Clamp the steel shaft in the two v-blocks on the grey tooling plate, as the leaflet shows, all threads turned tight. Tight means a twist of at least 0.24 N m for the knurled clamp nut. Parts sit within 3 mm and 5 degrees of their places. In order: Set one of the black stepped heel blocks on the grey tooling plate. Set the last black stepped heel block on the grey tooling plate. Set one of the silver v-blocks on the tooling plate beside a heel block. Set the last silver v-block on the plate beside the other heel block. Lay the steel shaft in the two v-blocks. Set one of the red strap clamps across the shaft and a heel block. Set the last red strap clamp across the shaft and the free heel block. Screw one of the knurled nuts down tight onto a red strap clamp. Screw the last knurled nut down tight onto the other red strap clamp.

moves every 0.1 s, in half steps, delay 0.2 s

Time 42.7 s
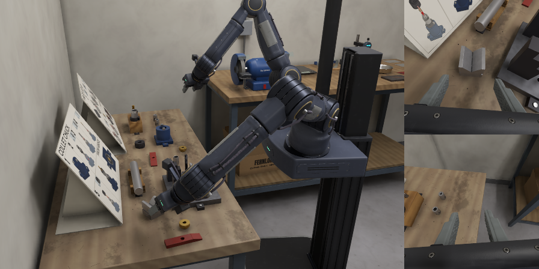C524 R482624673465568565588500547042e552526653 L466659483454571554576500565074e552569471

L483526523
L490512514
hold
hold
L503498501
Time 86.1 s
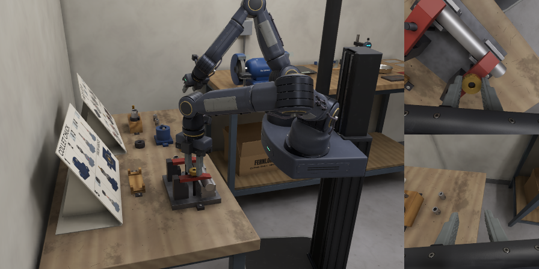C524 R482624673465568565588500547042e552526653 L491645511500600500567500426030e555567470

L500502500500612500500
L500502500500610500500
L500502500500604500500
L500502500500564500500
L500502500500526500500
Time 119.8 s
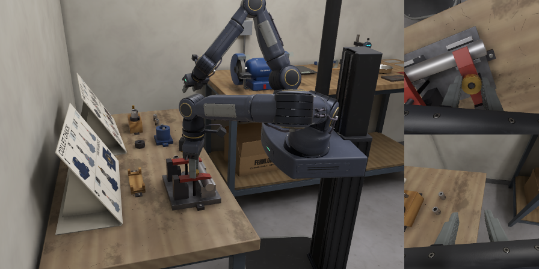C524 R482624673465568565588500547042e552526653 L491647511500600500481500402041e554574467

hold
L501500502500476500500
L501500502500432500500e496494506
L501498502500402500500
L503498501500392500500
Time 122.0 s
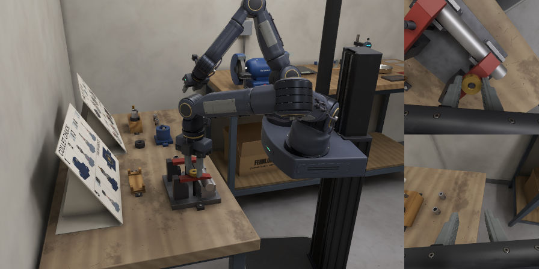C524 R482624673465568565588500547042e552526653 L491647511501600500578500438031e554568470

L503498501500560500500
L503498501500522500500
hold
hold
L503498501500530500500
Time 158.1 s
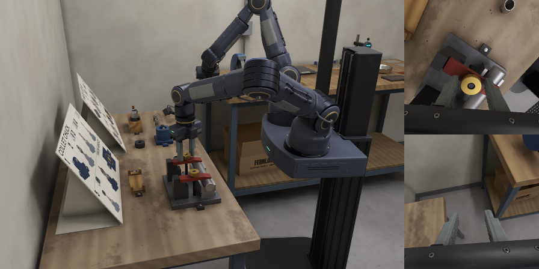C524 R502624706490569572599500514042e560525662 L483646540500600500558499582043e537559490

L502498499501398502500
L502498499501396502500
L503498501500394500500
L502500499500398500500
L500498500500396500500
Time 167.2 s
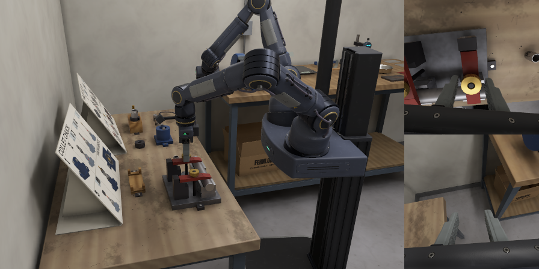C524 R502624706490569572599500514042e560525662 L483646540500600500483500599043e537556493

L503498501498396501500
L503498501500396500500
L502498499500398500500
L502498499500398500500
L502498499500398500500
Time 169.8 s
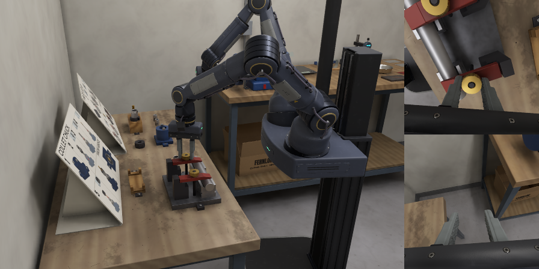C524 R502624706490569572599500514042e560525662 L483646540500600499405500530030e538549500

L500498500502608499500
L500500500500608500500
L501500502501610502500
L501500502501608502500
L501500502501608502500
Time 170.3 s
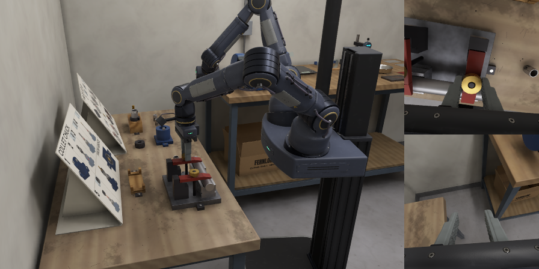C524 R502624706490569572599500514042e560525662 L483646540500600500488500599030e537556492

L501500502502608499500
L501500502502610499500e493532481
L501500502502610499500
L501500504500608500500
L501500504501610502500
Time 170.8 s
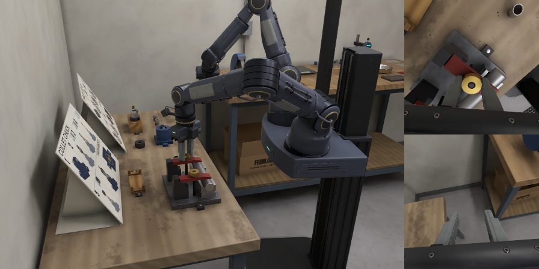C524 R502624706490569572599500514042e560525662 L483646540500600500572500570030e536562488

L501500504502610499500
L503500501502608499500e495530487
L503500501500606500500
L503500501500608500500
L503500501500610500500
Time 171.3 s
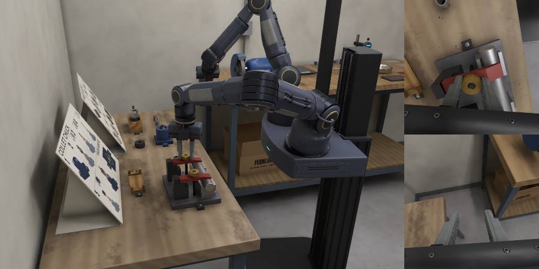C524 R502624706490569572599500514042e560525662 L483646540500600500594500465030e535569484

L503500501500610500500e495528491
L501500502500612500500
L500500500500606500500
L501500502500564500500
L503500501500522500500
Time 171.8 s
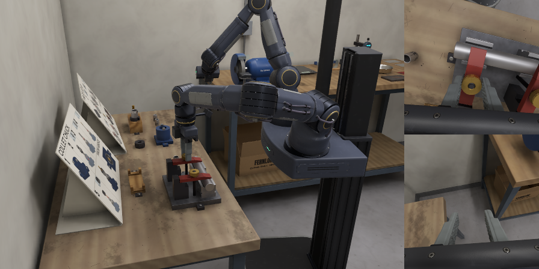C524 R502624706490569572599500514042e560525662 L483646540500600500528500404031e535574482

hold
hold
L503498501500502500515
hold
hold
hold
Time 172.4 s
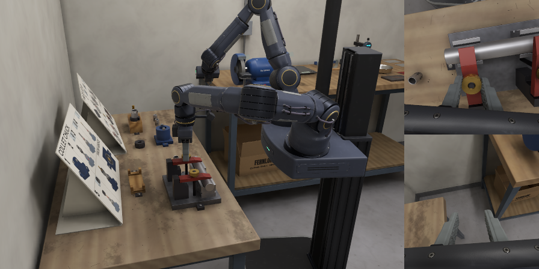C524 R502624706490569572599500514042e560525662 L483647540500600500501500400030e535575482

hold
L502500499
L502488499
L502466499
L506444500499500504500
L515430501500500513500
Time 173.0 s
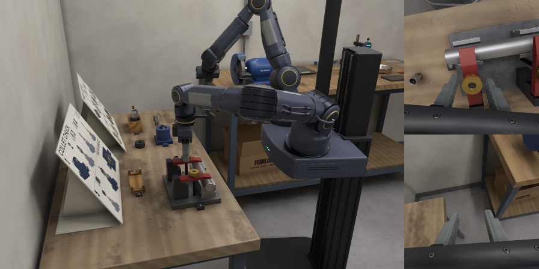C524 R502624706490569572599500514042e561525662 L483646540500600500500500400045e535575482

L525430499502500523500e548456479
L532438499500500530500e559456474
L532448499501500532500
L532452499502500533500
L533452498502500533500
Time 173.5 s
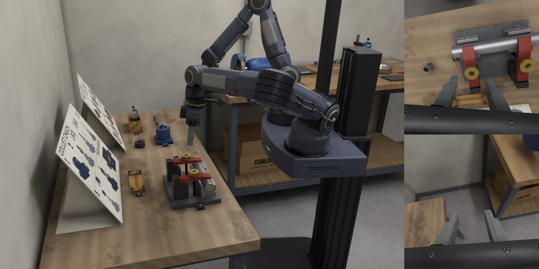C524 R502624706490569572599500513042e560525662 L488629540484599500500500400045e545564478

L538454499500500534500
L536454500500500534500e574464488
L536452500502500533500
L535452498502500533500
L533456498501500532500
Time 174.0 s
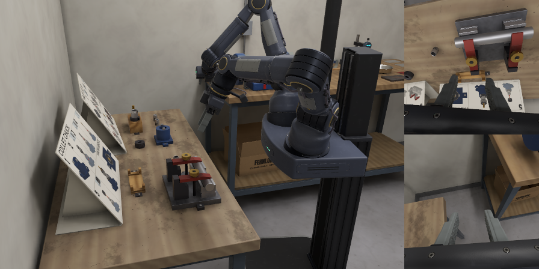C524 R502624706490569572599500513042e560525662 L498615540451587501500501400045e570550474

L530462500499500528500
L523470500499500522500
L515482499501500515500
L508492499
hold
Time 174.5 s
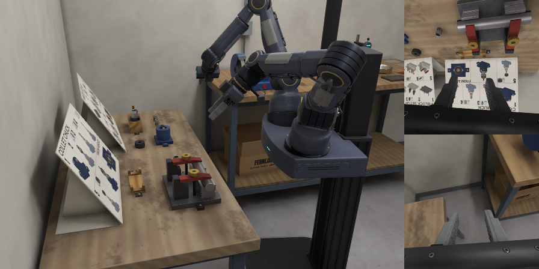C524 R502624706490569572599500513042e560525662 L505605540430572501499501400045e584549471

hold
hold
hold
hold
hold
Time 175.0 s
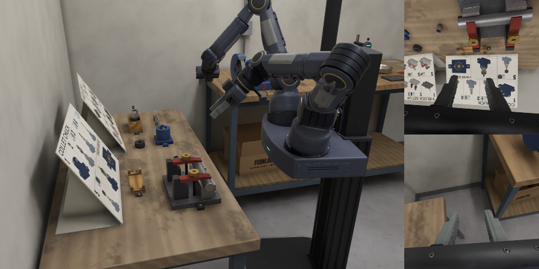C524 R502624706490569572599500514042e560525662 L506604539429571502500502400045e584549471

hold
hold
hold
hold
hold
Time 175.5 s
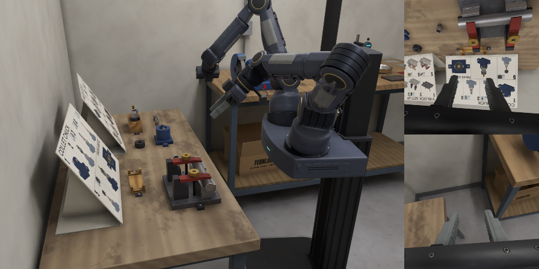C524 R502624706490569572599500514042e560525662 L506604539429571501500502400045e584549471

done
